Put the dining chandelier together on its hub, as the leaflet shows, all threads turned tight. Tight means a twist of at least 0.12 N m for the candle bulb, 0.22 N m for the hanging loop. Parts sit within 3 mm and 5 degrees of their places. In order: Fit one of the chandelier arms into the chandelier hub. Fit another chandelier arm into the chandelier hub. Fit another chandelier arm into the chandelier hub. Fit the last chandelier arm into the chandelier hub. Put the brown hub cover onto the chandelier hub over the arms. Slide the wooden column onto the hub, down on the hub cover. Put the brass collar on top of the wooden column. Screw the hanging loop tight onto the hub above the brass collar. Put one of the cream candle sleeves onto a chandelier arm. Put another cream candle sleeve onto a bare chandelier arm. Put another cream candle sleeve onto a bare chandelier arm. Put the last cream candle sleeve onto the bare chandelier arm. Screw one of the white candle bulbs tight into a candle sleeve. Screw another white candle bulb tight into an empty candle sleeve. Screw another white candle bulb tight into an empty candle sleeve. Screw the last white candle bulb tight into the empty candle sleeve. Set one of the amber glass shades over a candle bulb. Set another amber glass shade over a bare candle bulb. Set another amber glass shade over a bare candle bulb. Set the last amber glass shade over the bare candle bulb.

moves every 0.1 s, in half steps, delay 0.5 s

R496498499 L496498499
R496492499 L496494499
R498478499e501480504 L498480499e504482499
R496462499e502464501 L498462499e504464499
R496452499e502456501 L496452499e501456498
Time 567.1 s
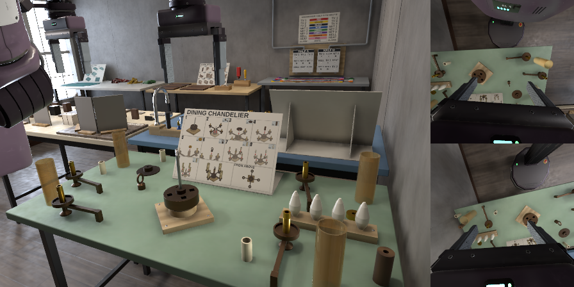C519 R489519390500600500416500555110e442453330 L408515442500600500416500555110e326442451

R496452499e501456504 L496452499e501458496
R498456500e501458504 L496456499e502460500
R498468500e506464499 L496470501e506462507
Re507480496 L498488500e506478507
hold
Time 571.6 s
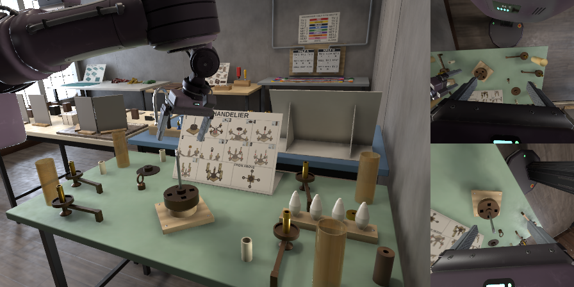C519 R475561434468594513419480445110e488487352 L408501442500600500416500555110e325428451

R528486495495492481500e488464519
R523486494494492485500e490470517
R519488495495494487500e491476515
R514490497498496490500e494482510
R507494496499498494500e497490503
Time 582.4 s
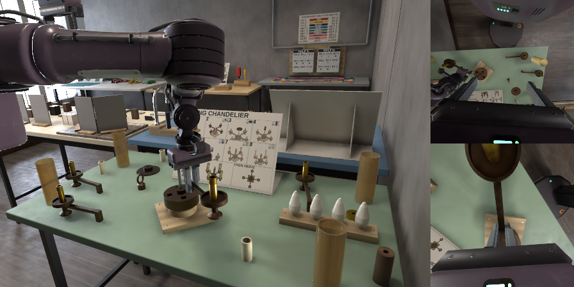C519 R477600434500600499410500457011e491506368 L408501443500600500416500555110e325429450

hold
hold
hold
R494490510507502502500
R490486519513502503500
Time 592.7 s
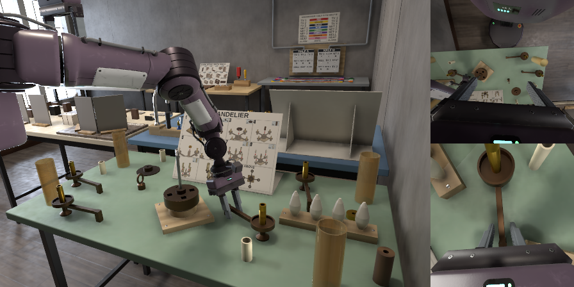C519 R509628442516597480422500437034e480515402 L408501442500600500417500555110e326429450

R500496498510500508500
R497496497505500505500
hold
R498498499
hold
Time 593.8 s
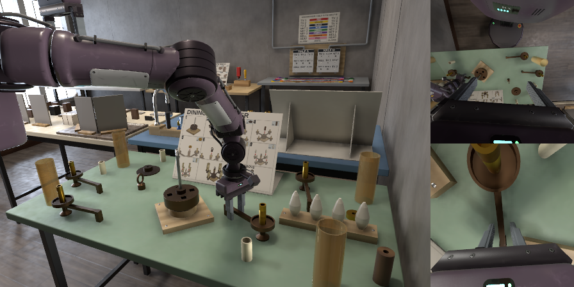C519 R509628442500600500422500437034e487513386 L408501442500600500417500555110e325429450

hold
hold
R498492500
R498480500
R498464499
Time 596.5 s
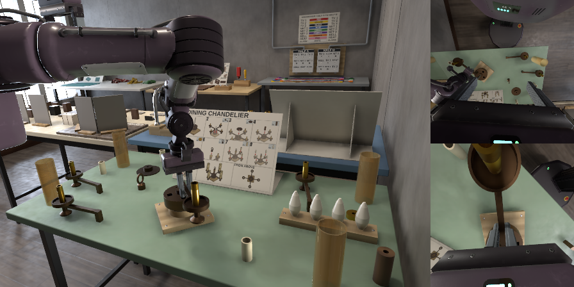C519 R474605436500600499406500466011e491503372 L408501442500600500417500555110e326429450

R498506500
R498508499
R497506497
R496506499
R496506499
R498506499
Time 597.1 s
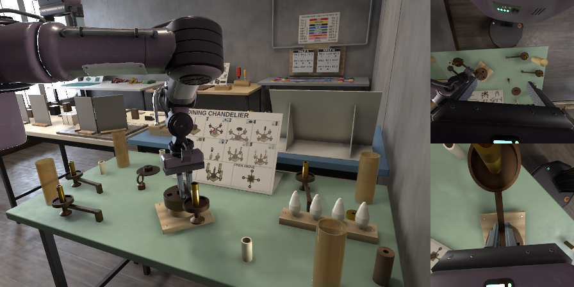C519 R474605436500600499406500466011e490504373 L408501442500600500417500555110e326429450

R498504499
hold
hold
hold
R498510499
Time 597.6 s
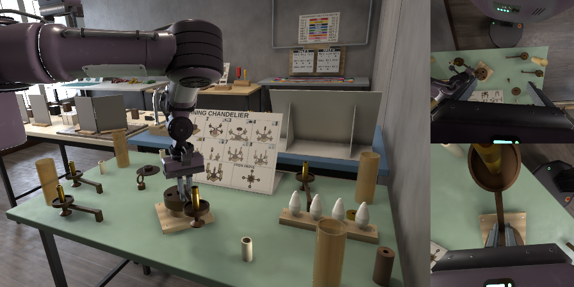C519 R474608436501600499406500466012e490505373 L408501442500600500417500555110e326429450

R498522499e499502513
R498520499
R498512500
R498510499
R498508499
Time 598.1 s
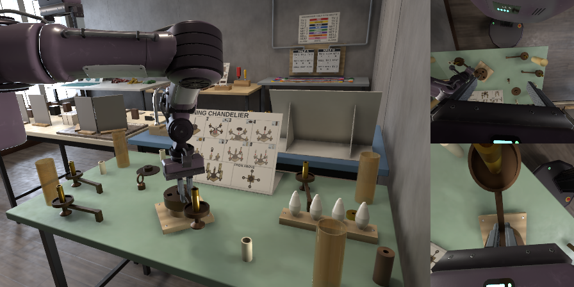C519 R474610436500600499406500466011e490505374 L408501442500600500417500555110e326429450

hold
hold
hold
hold
R498500500500500500523
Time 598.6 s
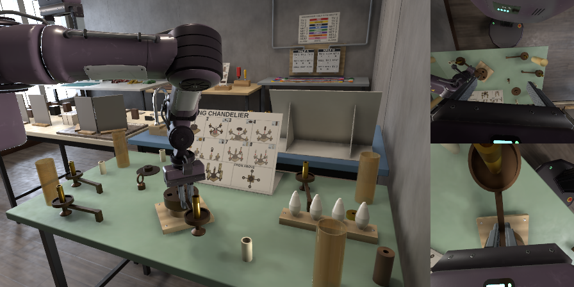C519 R474614436500600499406500466012e490506375 L408501442500600500417500555110e326429450

hold
hold
hold
hold
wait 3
R498490499 L489510507500494500500
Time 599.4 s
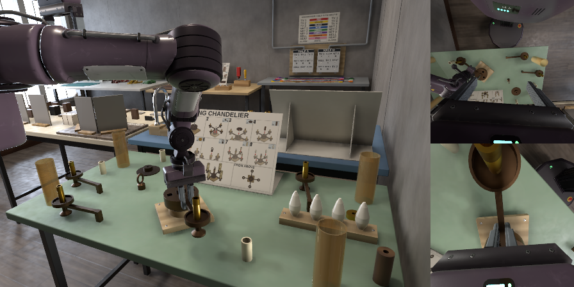C519 R474614436500600499406500466016e490507375 L408501442500600500417500555110e326429450

R498480499 L477528524500484500500
R496462501 L466542537500472500500
R496444501 L460550545500462500500
R494428501500490500500 L456554548500452500500
R491416498500470500500 L455558550500442500500
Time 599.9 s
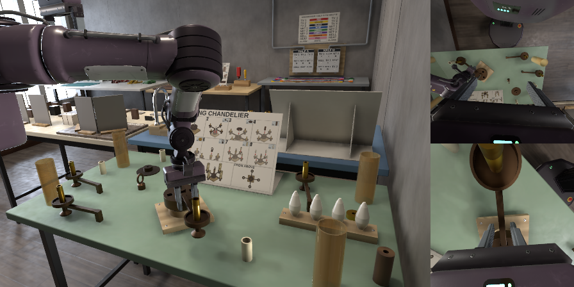C519 R474614436500600499406500466034e490506375 L408501442500600500416500555110e325429451

R482418502500450500500 L453562551502434500500
R472432505500436500500e497464511 L453562553502432500500
R463450507500430500500e494456524 L454562555500434500500
R455466509500430500500e494460526 L451562553500434500500
R449478510500430500500 L451562553502434500500
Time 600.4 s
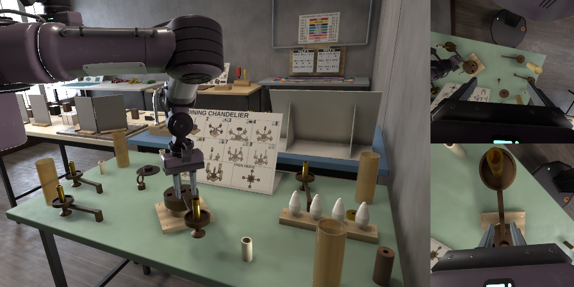C519 R473600436500600499408500460034e491500371 L399514454499600500403500523110e319435464

R445488510500430500500 L453560553502434500500
R443496510500430500500 L455560552500434500500e473536531
R443504510500430500500 L455562550500434500500e472536528
R445506510500430500500 L455562552502434500500e473542531
R445508510500430500500 L455562552502434500500e468558539
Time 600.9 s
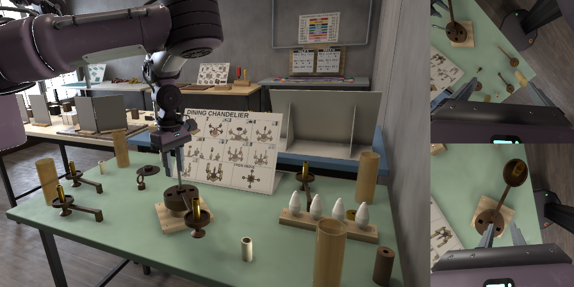C519 R463585438501600500454500411034e490491375 L385534470500600500411500454110e311445477

R445510511500430500500 L453562553502432500500e467562535
R445510510500432500500 L453562553500432500500e469552524
R445508510500432500500 L455560552500434500500
R445508510500430500500 L455560550502434500500e471554517
R447510509500430500500 L455560550502434501500e469562518
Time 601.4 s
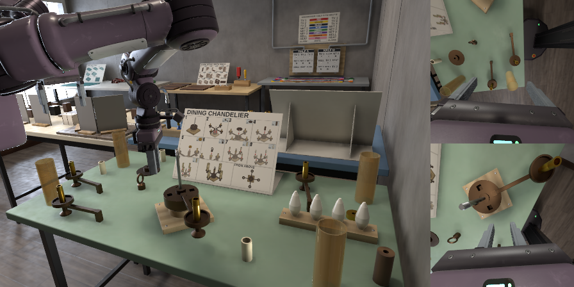C519 R448586441501600500520500402034e487489386 L373551485500600500456500410110e302457486

R447510509500430502500 L455560552502434501500e472558513
R447510511500430502500 L457560552502434500500e473558509
R447510509500430500500e473508548 L457562552500434500500e475556506
R445510510500430500500 L459560549500440500500e481554505
R447508509500430500500 L462554544502450500500e484546502
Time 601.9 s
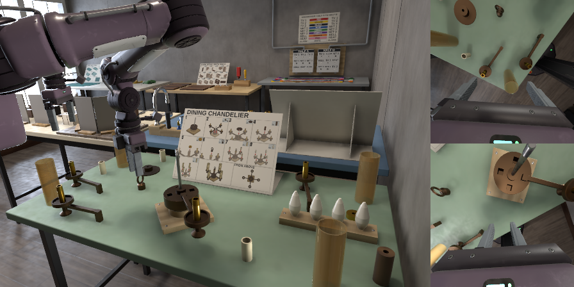C519 R435589444501600500572499430034e482488400 L362567498500600500512500401110e292473491

R449508509500430500500 L465548542502460500500e488540501
R448510507500430500500 L468542537502470500500e494530501
R448510507500430500500 L480530526502480500500e499518502
R447508509500430502500 L492512510
R447510509500430502500
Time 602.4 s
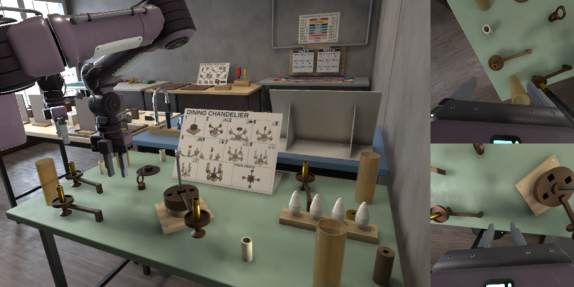C519 R420592448500600500599500490034e473489413 L350584513500600499566500425110e285488492

R449510509500430500500
R448514507500434500500
R449518509500442500500
R456524507500454500500
R472528503500466500500
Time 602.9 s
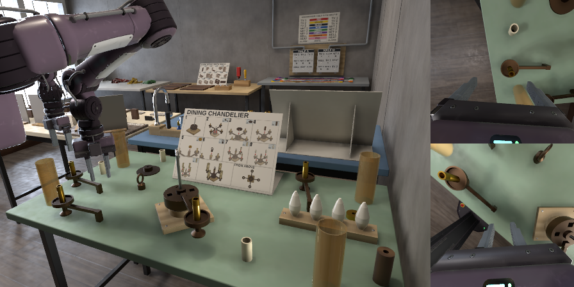C519 R405595451500600500584500554034e462488424 L344593521500600500580500440110e283492492

R485524499500480500500
R496510499
R500500498500498502500
hold
hold
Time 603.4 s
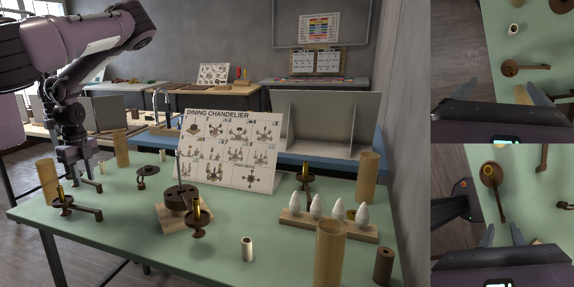C519 R392600453501600500544500590034e449490433 L344592520500600500580500440110e283492492

hold
hold
R503502495 L499498496
hold
L501496496
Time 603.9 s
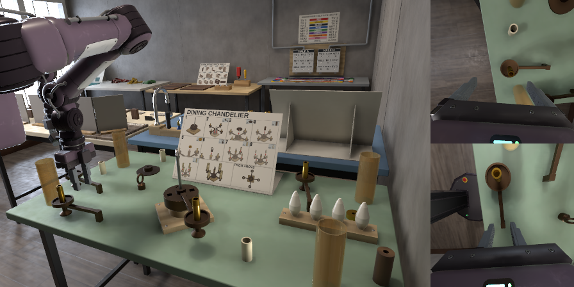C519 R391603454500600500539500592034e448491433 L345592520500600500580500440110e283492492

hold
hold
R500518498
R501542498
R501564498
R501574498502500500500
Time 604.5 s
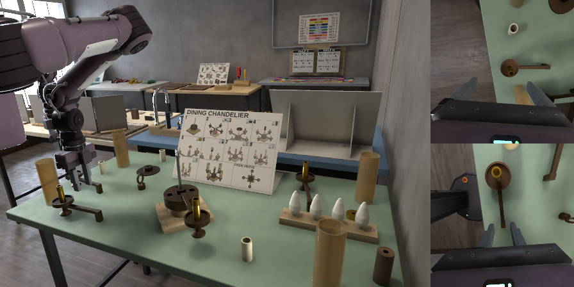C519 R391603453500600500539500592034e448491433 L345592520500600500580500440110e283492492

R499574496e489564505
R499564496e501574496 L499498496
R501548498e504560493
R503530497e502540493
R501514498e501522496
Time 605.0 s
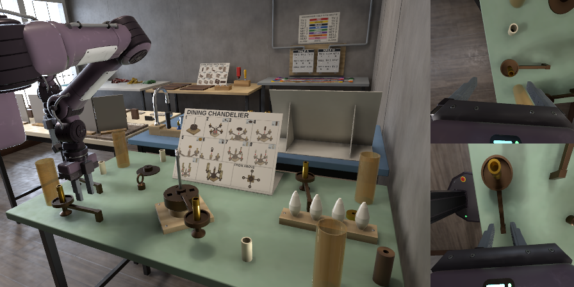C519 R391616453500600500539500592034e446500435 L344592520500600500580500440110e283492492

hold
R500500498
hold
R501498498500500500466
hold
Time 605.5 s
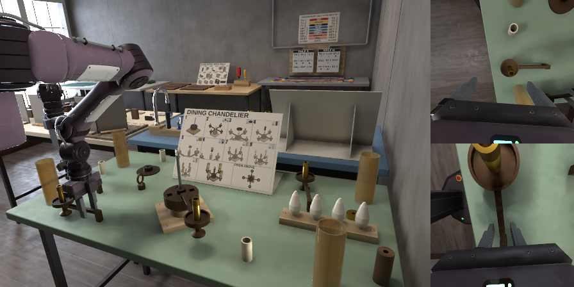C519 R391628453500600500539500592034e447513434 L344592520500600500580500440110e283492492

hold
hold
hold
hold
hold
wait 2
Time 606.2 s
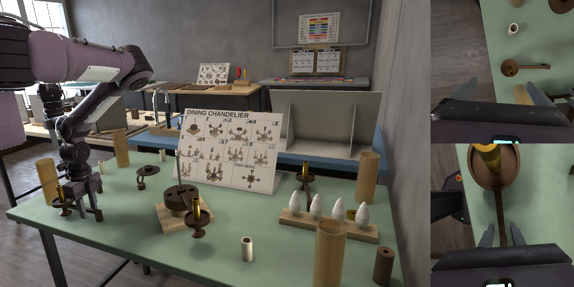C519 R391628453500600500539500592021e447513434 L344592520500600500580500440110e283492492

R501486498
R501470498500502500500
R506452501500506500500
R517440502500512500500
R539436507500520502500
R561436512500526502500
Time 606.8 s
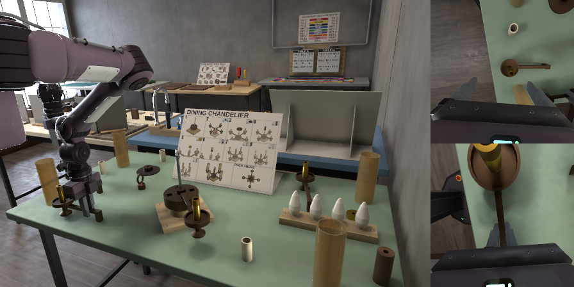C519 R391627453501600500539500592011e447512434 L344592520500600500580500440110e283492492

R580448517500530502500
R590462521500532502500
R596474522500532500500
R598478523502532500500
R598480523502532500500
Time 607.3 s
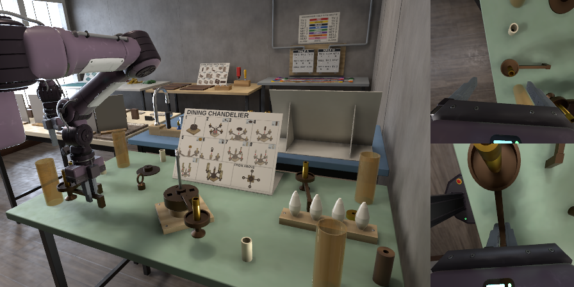C519 R399612455500600500552500586011e456503429 L344592520500600500580500440110e283492492

R598482523500530500500
R598482523500530502500
R598482523502532501500
R596482522502532500500
R592484521502528500500
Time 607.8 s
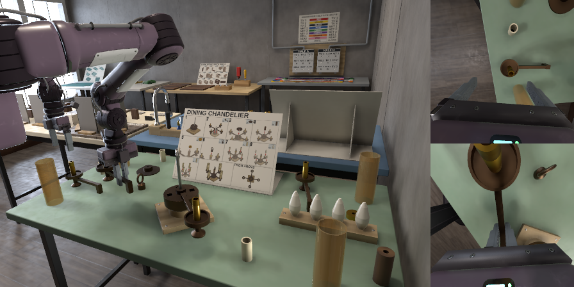C519 R428604463500600500577500564011e471497417 L344592520500600500580500440110e283492492

R579494520502522500500
R563506515502516500500
R537514507502510500500e497506505
R515516501
R503514497502502500500
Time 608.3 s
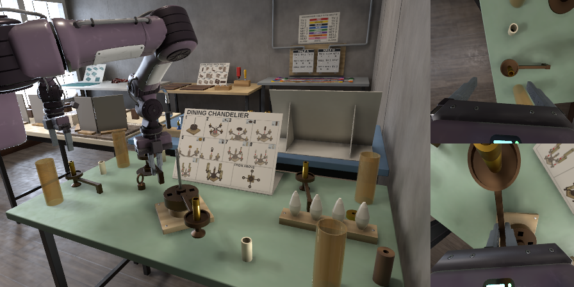C519 R454600470499600501592500540011e478495408 L344592520500600500580500440110e283492492

R501510498
R500504498
hold
hold
hold
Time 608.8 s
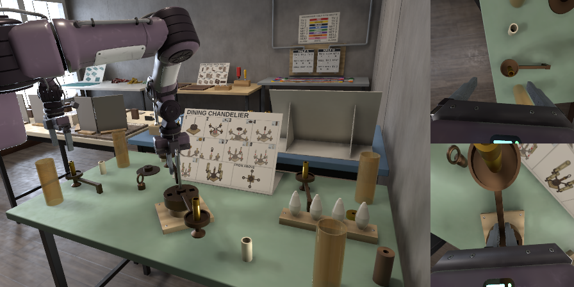C519 R461604471500600501594500534011e478497408 L344592520500600500580500440110e283492492

R501500496
R499504496
R499508496
R500508498
R501506498
R501506498
R499506496
